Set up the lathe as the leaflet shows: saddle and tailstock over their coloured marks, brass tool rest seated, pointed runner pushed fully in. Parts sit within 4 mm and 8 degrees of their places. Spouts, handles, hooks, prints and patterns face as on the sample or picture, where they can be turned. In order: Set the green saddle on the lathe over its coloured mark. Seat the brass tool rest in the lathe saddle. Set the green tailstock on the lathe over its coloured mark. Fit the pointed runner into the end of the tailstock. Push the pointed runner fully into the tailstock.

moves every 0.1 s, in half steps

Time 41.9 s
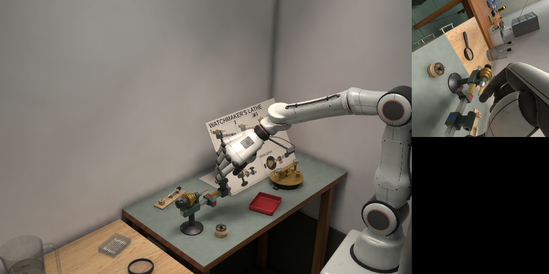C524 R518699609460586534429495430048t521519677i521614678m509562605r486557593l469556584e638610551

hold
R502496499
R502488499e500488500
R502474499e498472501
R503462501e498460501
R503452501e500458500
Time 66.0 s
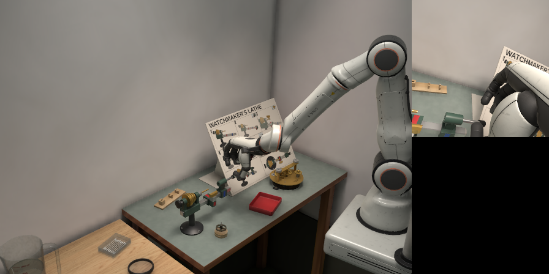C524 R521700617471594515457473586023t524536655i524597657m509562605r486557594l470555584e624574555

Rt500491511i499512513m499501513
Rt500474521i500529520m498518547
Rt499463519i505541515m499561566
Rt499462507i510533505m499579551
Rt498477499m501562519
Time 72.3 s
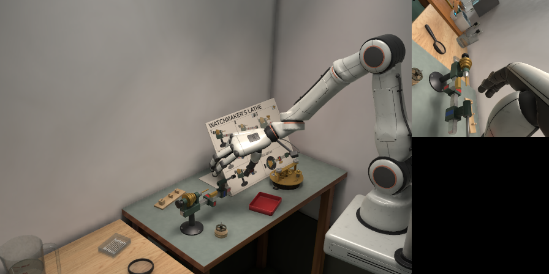C524 R522698615459588525415473455122t522495676i533638678m509638678r486557594l470555584e625575566

R501498497512470487500
R500498496514472486500
R501498497514472486500
R500500500513474488500
R496508502510484492500
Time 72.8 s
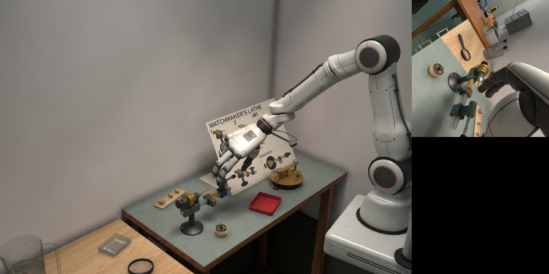C524 R522698614464590526428491431122t522495676i533638678m509638678r486557594l470555584e622576568

R496512502505492496500
R498508501501496497500
hold
hold
hold
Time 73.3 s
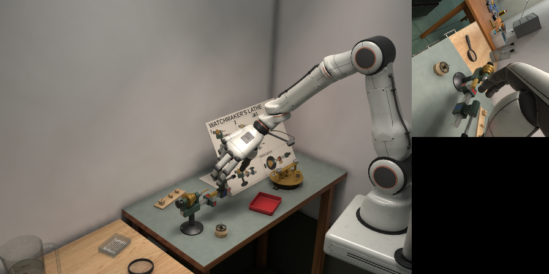C524 R521700615465590526431494428122t522495676i533638678m509638678r486557594l470555584e620577569

R501502502501498502500t500506500i500495500m500495500
R499508503
R498514505498498501500t500505500i500495500m500495500
R496518506497498503500t500505500i500495500m500495500
R496518506497498503500t499505500i500495500m500495500
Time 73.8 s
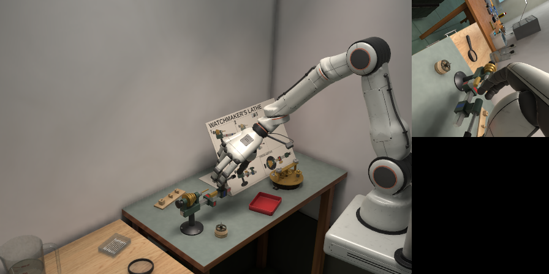C524 R520704616463590524433492427105t522503677i533629678m509630678r486557594l470555584e618579572

R497514503t500505500i501495500m500495500
R499508503498498501500t500505500i501495500m500495500
R501504502t500505500i500495500m500495500
R499500498t500505500i500495500m500495500
R498498494t500505500i500495500m500495500
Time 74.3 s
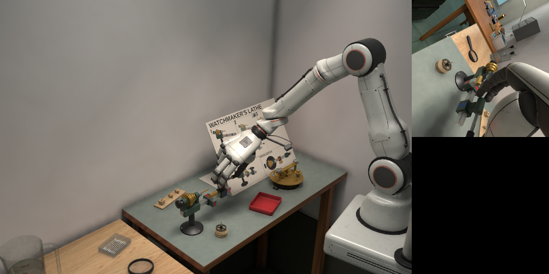C524 R519706616463590523434491426092t521510677i534622678m508623678r486557594l470555584e616580575

R497498493502502499500t500503500i500499500m500499500
R498498494t500511500i499496500m500496500r500501497l500501498
R498498494502500499500t501521499i499491500m500492499r500500496l501500496
R498498494t501526498i499487500m500488498r500500496l501501496
R498498494500502500500t501518498m500489498r500500496l501501496
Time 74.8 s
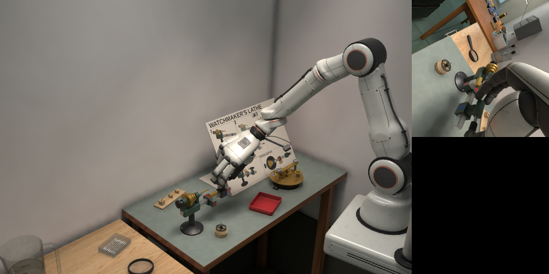C524 R518706615464590524433493426062t522531676i533613678m508614677r486557589l470556580e616580573

R498496494t501519496i499481497m500482497r500501496l501501497
R498496494t500516497i499481497m500482498r500501496l501501497
R498498494t500515497i499483497m500485498r500501496l500501497
R498496494t501518496i499487498m500488498r500501496l500501497
R498498494t501522495i499488498m500488498r500501496l500501497
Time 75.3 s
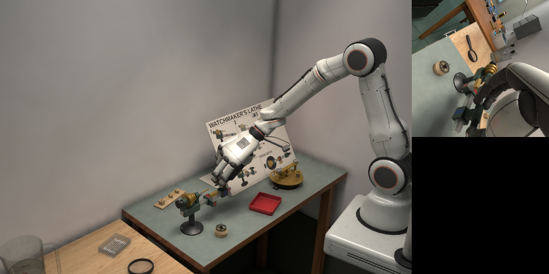C524 R516705613464590525432493427046t522534676i534600677m508602677r486558583l470558575e615580573

R496498495t501523495l500501497
R498498494t501524494i498488498m500488497r499502498
R498500496
R498500496
R497498497499500503500r500501499
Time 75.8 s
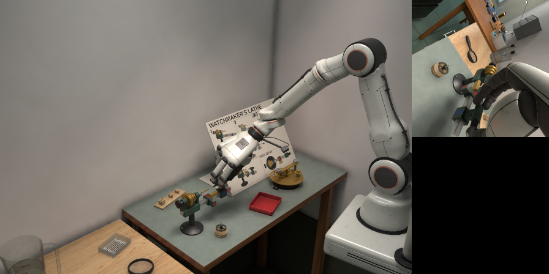C524 R516705612464590524432492427045t521534676i534600677m508602677r486560580l469559573e615580572

R496498495
R498500496500500500500r500501499
hold
hold
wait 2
R502498499
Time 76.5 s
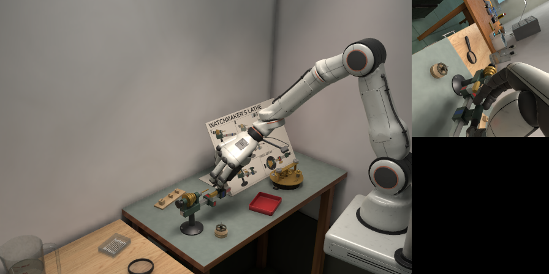C524 R515705611463590524433492427045t521534676i534600677m508602677r486561580l469559572e615580572

Rt501515497i499493499m500492498
Rt500503500i500498500m500498500
Rt500499500i500501500m500501500
Rt500499500i500502500m500501500
Rt500499500i500503500m500502500
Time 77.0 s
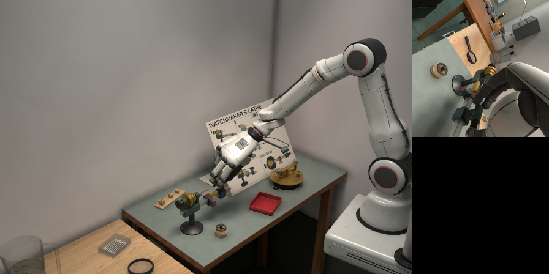C524 R515705611463590524433492427049t521532676i534601678m508604678r486561580l469559572e615580572

Rt500498500i500503500m500502500
Ri500503500m500502500
Rt500498500r500500501l500500501
Rt500498500r500498506l500499502
Rt500497500i500501500m501500500r500498505l501497507
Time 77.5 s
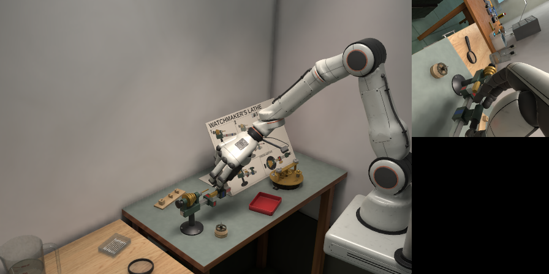C524 R515705611463590524433492427055t521529676i534604678m508606678r486560582l469559573e615580572

Rr500498509l501498504
R503498503l501498507
Rr500499506l501499506
R503500503l501499503
R503500503l500500502
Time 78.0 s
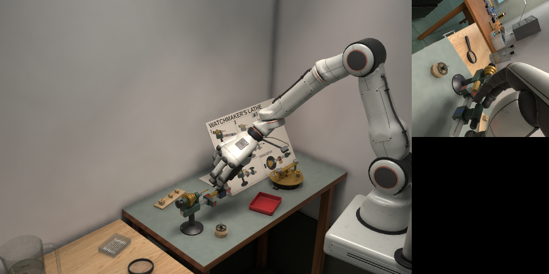C524 R515705612463590524433492427057t521527676i534605678m509606678r486557592l470555583e615580572

R506498504500502500500
hold
R503498501
hold
hold
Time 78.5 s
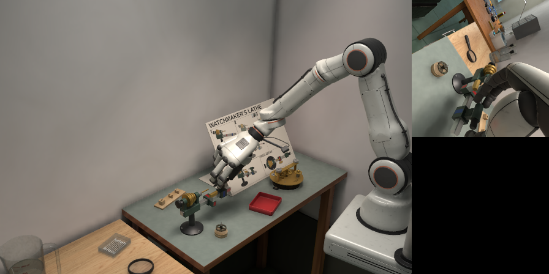C524 R516705613463590524432492427057t521527676i534605678m509606678r486557593l469555584e615580572

Rt500498500i500502500m500501500
Rt500497500i500504500m500503500r500500501
hold
hold
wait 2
R504498500
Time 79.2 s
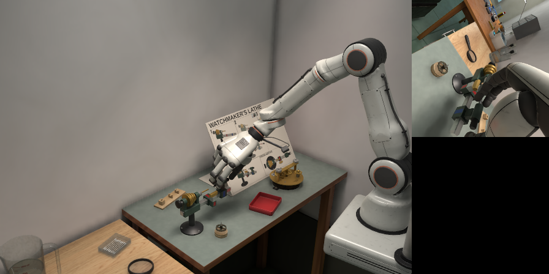C524 R516705613463590524432492427063t521525676i534609678m509609678r486557593l469555584e615580572

R507488497
R510476494
R517460489
R524444484
R527436482
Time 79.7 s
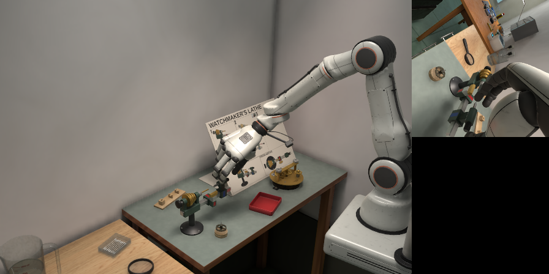C524 R519697610463590524432492427063t521525676i534609678m509609678r486557593l469555584e621576567

R527434482
R524448486
R518464491499500498500
R509482494
hold
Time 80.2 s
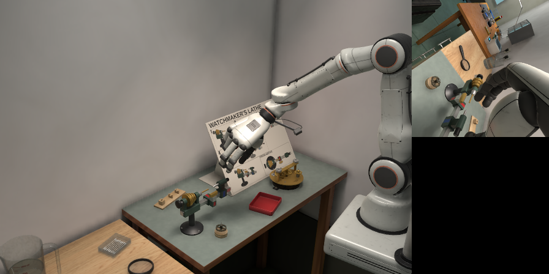C524 R524685607463590525432492427063t521525676i534609678m509609678r486557593l469555584e630573559

R500498500
hold
hold
hold
hold
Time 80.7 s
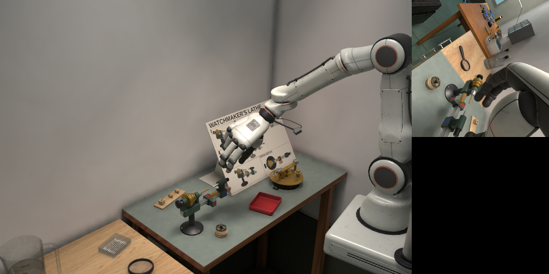C524 R524685607464590524432492427063t521525676i534609678m509609678r486557593l469555584e630573559

hold
hold
hold
hold
hold
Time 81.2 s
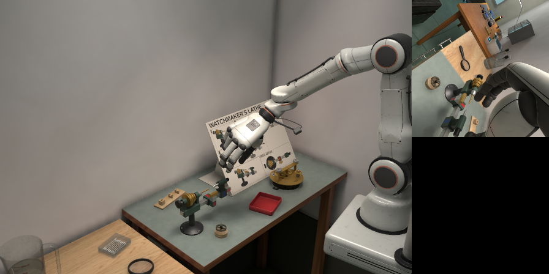C524 R524685607464590524432492427063t521525676i534609678m509609678r486557593l469555584e630573559

done
